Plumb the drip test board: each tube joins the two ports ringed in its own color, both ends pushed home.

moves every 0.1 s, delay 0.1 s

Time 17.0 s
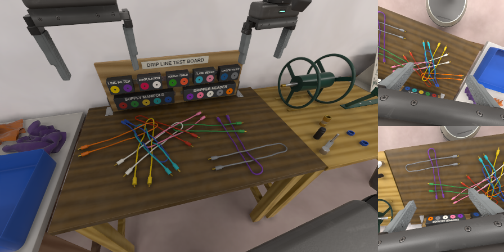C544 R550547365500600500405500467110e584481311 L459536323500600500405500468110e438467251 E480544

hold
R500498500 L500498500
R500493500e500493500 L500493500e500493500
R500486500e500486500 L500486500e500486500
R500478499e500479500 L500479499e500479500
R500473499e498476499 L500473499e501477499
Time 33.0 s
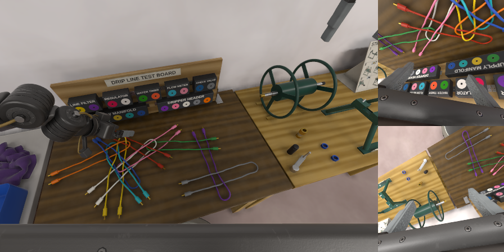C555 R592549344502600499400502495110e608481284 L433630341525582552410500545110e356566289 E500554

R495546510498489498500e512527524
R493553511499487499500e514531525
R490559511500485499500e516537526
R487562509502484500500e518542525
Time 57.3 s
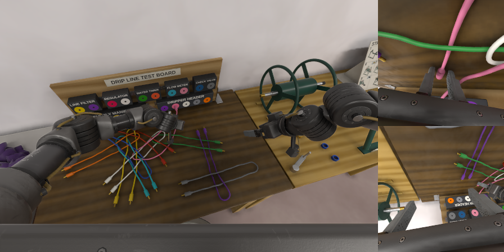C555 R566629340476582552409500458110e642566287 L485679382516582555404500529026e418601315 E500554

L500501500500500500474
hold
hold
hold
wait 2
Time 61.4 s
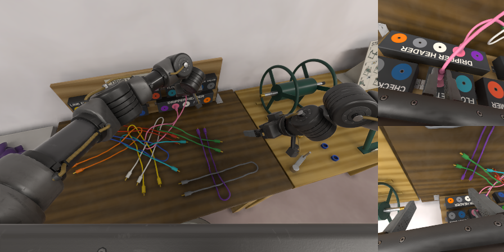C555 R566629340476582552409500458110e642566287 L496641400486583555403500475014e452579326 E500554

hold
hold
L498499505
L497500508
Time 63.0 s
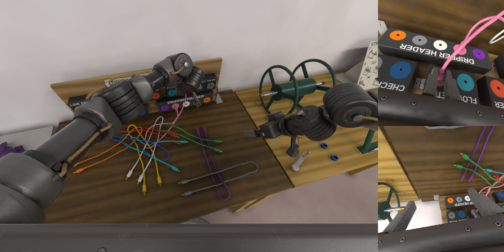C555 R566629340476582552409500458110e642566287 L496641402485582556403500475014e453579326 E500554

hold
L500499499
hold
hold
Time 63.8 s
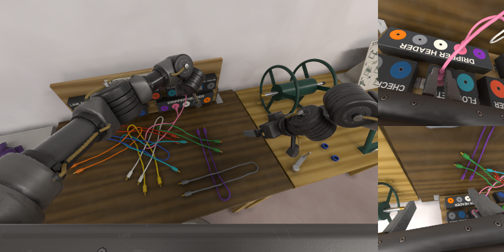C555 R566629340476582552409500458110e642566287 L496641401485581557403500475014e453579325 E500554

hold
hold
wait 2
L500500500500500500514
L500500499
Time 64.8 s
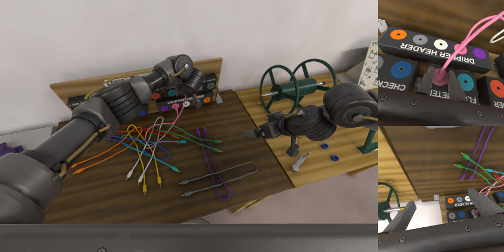C555 R566629340476582552409500458110e642566287 L496640401485581557403500475028e452579325 E500554

L504486487500502500500
L506480479500508500500
L508480473500513500500
L508482472500516500500
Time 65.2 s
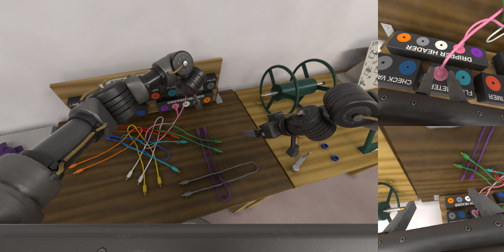C555 R566629340476582552409500458110e642566287 L497635395489580558402500481028e449580326 E500554

L508486474499517500500
L506490478499515500500e484502501
L505493483499512500500e487497502
L504495488500508500500e490493503
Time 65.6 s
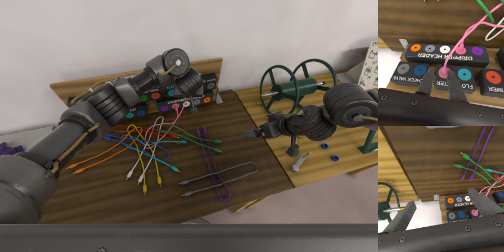C555 R566629340476582552409500458110e643566287 L500630386501581559400500502028e442582326 E500554

L503497492500506500500e493492503
L501499495
hold
hold
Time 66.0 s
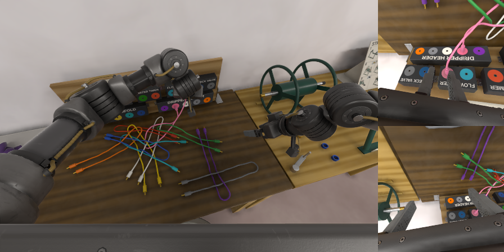C555 R566629340476582552409500458110e642566287 L501629383505580559400500509028e439580327 E500554

hold
B500500503
B499500511
B498500522
R498500500 B498500534
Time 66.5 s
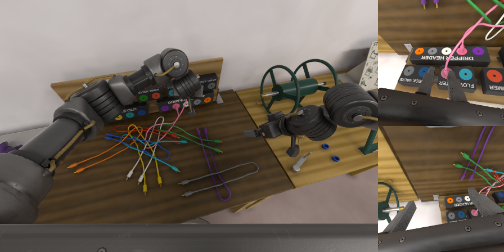C555 R566629340476582552409500458110e642566287 L501629383505581559400500509028e439580327 E500554

L497499500 B497500544
R497500501500499500500 B496500554
L498500500 B495500562
L499500499 B495500570
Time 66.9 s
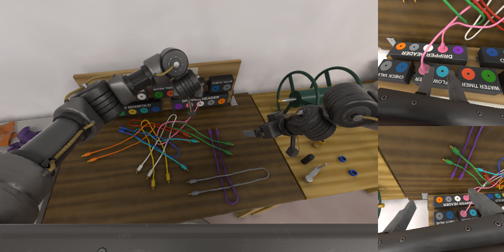C555 R566630340476582552410500457110e642566286 L501629383505581559400500509028e439580327 E500554

B495500575
R499499500 B494500581
B494499583
B494499585
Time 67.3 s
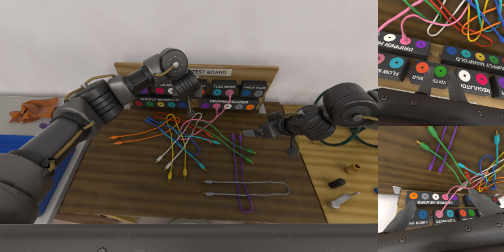C555 R566629340475582552410500457110e642566287 L500629383505581559400500509028e438580327 E500554

L499499499 B494499585
B494499582
B494499579
B495499575
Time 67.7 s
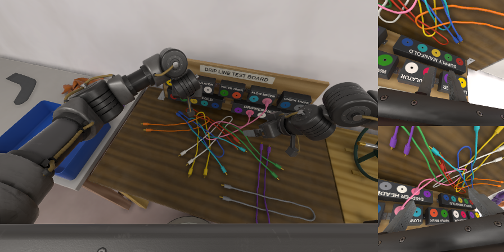C555 R566629340475582552410500457110e642566287 L500629383505581559400500509028e438580327 E500554

B495500569
B496500561
L501500500 B496500552
R501500499 B497500543
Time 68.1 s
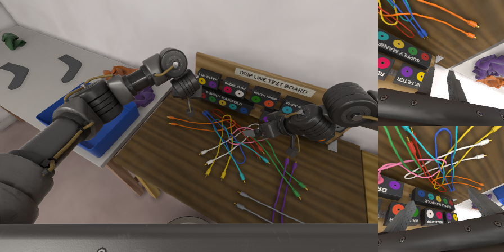C555 R566629340475582552410500457110e641566289 L500629383505581559400500509028e437580325 E500554

L502499499 B498500532
R502500499 L502499499 B499500520
B499500509
R502500499 L502500500
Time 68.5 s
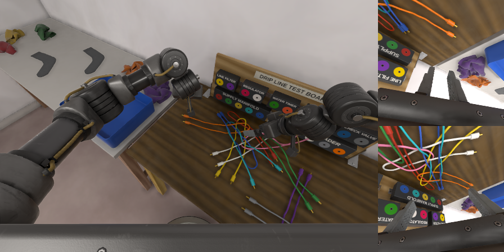C555 R566629340475582552410500457110e643566287 L501629383505581559400500509028e439580327 E500554

hold
hold
hold
hold
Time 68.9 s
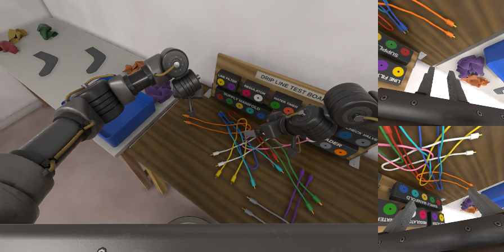C555 R566629340475582552410500457110e642566286 L501629383505581559400500509028e439580327 E500554

R496505509
R492511519
R486519532500501500500
R482524541
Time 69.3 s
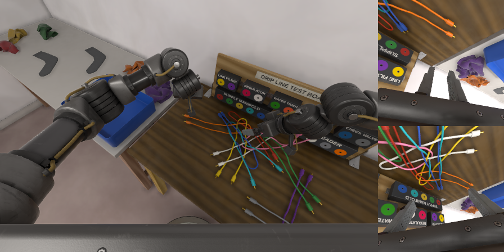C555 R565632345475582552410500457110e639569290 L501629383505580559400500509028e439580327 E500554

R480527547500502500500
R480528548
R481528547e469518525
R481528547501501500460e468516524
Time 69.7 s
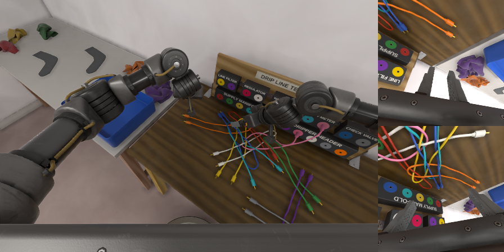C555 R558641360476582552409500459110e631575297 L501629383505581559400500509028e439580327 E500554

R482528547501502500460
R481529548500502500460
R483529547500502500460
R484529546501502500460
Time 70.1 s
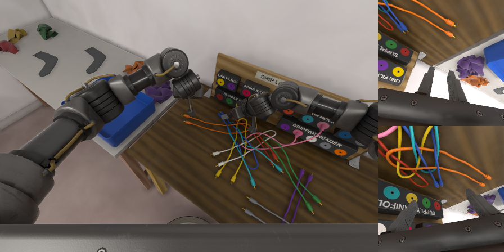C555 R551653381477582552408500460086e614583309 L501629383505581559400500509028e439580327 E500554

R490527539501501500460
R495523531501501500464
R500516521
R502512514
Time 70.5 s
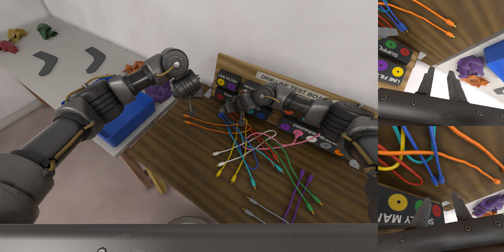C555 R548662394478582553408500462036e604587313 L501629383505581559400500509028e439580327 E500554

hold
hold
R500500500
R500500500
hold
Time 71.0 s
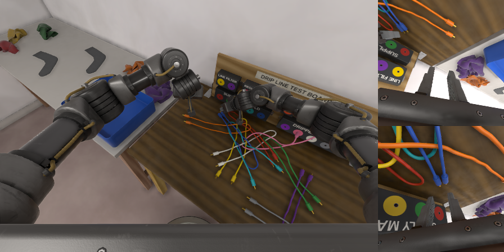C555 R548666398478582553407500462029e601589314 L501629383505581559400500509028e439580327 E500554

R503502496500498500488e504497500
R509506490500496500500
R512511488500495500500
R509516490500496500500
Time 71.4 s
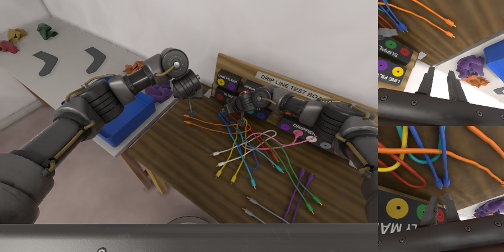C555 R550667395477582553409500459017e603588314 L501629383505581559400500509028e439580327 E500554

R504518495
R502516498
R500510500
hold
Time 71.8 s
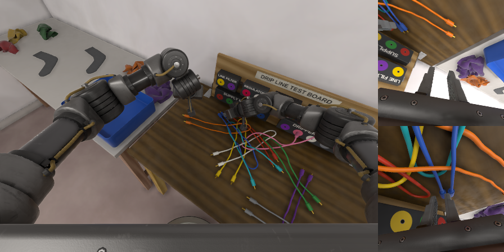C555 R552673394475582552410500457017e604591311 L501629383505581559400500509028e439580327 E500554

R500503500
R500506499
R500510499
R499512500
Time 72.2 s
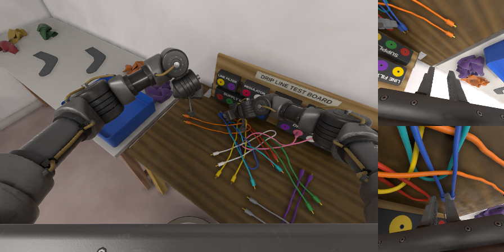C555 R552676394475582552410500457017e603592311 L501629383505581559400500509028e439580327 E500554

R500510501
hold
R499501501500500500509
R496500503
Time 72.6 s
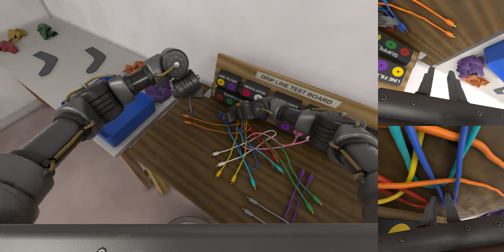C555 R552679394475582552410500457017e601594311 L501629383505581559400500509028e439580327 E500554

R494500506
R494501508
R495500509
R496501509
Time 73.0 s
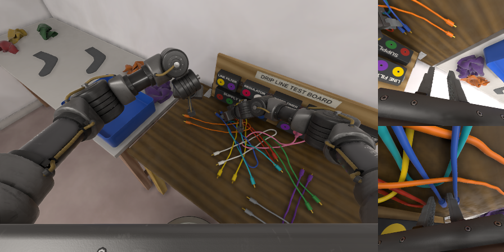C555 R550679396475582552410500457026e597594313 L501629383505581559400500509028e439580327 E500554

R496500508
hold
hold
hold
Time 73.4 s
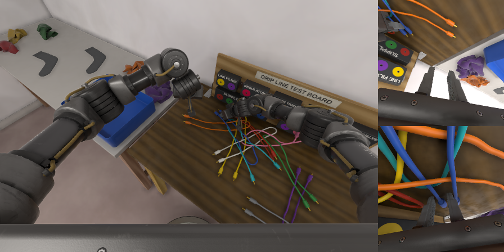C555 R549679398475582552410500457026e595594314 L501629383505581559400500509028e439580327 E500554

R499492501
R499484501499502499500
R498482504497506499500
R497487506495511498500
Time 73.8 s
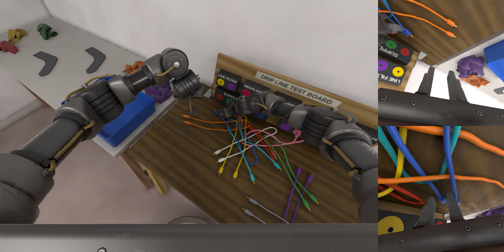C555 R548675399477583551409500459026e595592315 L501629383505581559400500509028e439580327 E500554

R496493507495512498500
R496496506495510498500
R498499504496507499500
R499499503497505499500
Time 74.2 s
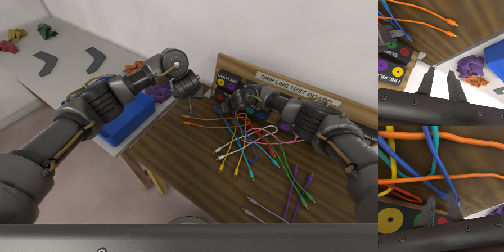C555 R548673401486586548404500471026e589590318 L501629383505581559400500509028e439580327 E500554

hold
hold
hold
hold
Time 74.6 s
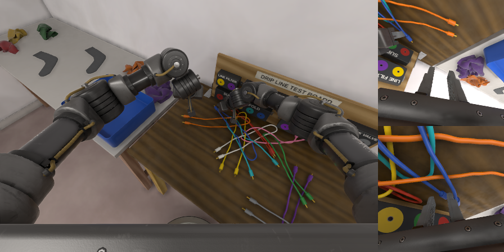C555 R547673401487587547404500473025e587590319 L501629383505581559400500509028e439580327 E500554

R497500496
R493501491e506500498
R488504483e508503496
R485505478
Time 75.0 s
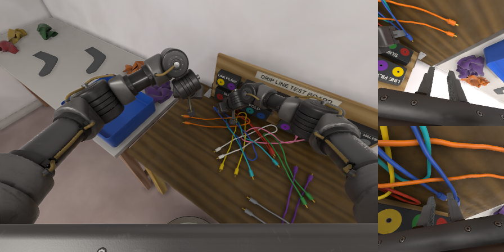C555 R545673398487587548404500474026e589590318 L501629383505581559400500509028e439580327 E500554

R486505479
R491503486500500500489
R502500496
R512496505
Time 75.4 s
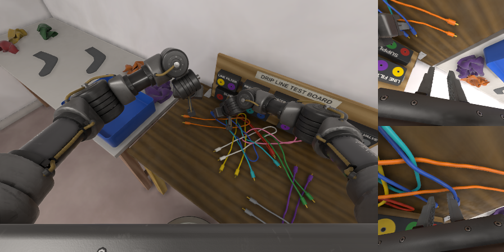C555 R541675393487587548404500474024e591592317 L501629383505581559400500509028e439580327 E500554

R516491515
R513486522500500501514
R507486521
R503489515500500500500
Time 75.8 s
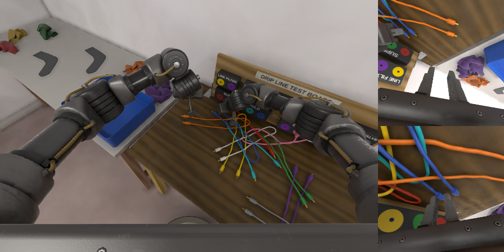C555 R547671400486587548404499474017e590589318 L501629383505581559400500509028e439580327 E500554

hold
R500497503
hold
hold
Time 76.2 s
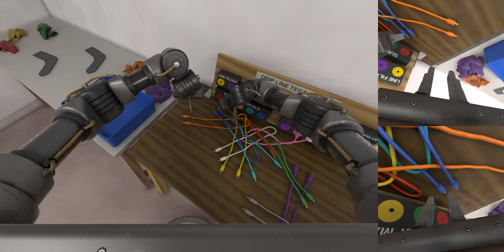C555 R547669402487587548404500473029e589588319 L501629383505581559400500509028e439580327 E500554

hold
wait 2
R500508503500501500500
R500517506499502500500
R499523506
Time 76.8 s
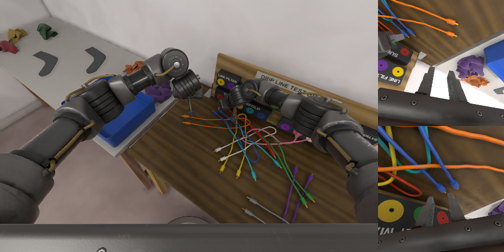C555 R547670402487587548403500474029e588588319 L501629383505581559400500509028e439580327 E500554

R498521506
R499517504
R500512502
R500507500
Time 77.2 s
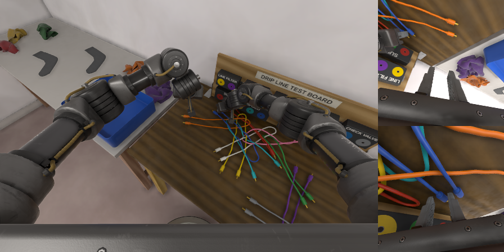C555 R547678404488587547403500475029e579592320 L501629383505581559400500509028e439580327 E500554

hold
hold
R500501500500500500472
hold
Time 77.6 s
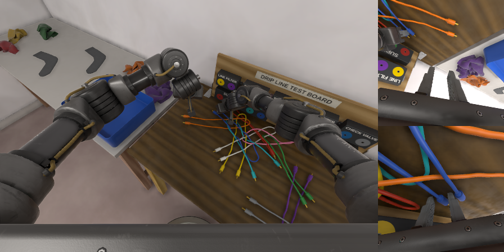C555 R547680404488587547403500475029e578592320 L501629383505581559400500509028e439580327 E500554

hold
hold
hold
hold
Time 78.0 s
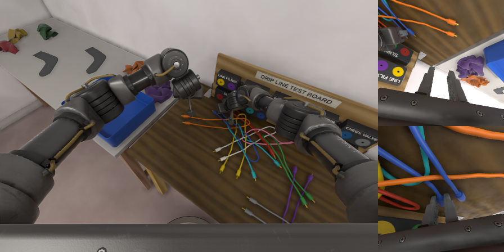C555 R547680404488587547403500475014e578593320 L501629383505581559400500509028e439580327 E500554

hold
hold
R501492493
R502482486e533492497
